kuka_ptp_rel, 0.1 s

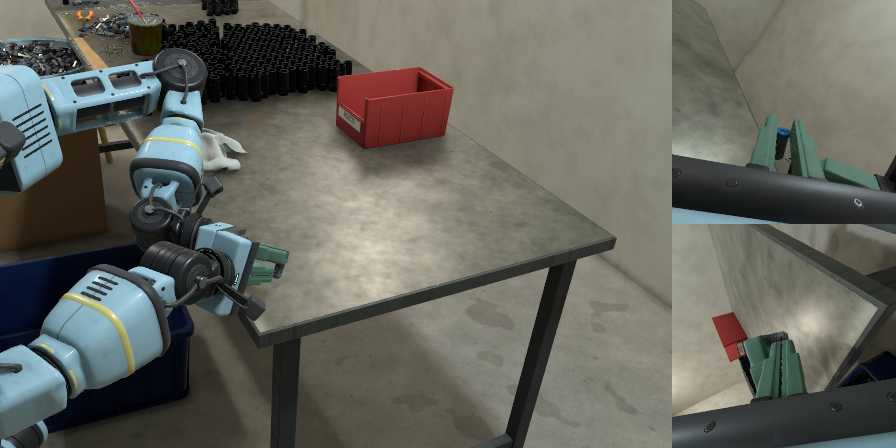R joints 115 -1 -83 77 72 -34 -86, 569 248 72, 25 84 -49, -11 -47 -87, 0. L joints -44 120 53 134 -17 -81 141, 580 285 84, 99 10 -8, 13 -88 46, 15. Torso joints 243. Camera 912 -612 735, -22 82 -52, 95 30 7

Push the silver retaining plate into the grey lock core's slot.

R: PTP_REL {A1 0.01, A2 -0.24, A3 0.01, A4 -0.33, A5 0.11, A6 0.02, A7 -0.16}
R: GRIP(0.0)
L: GRIP(0.0)
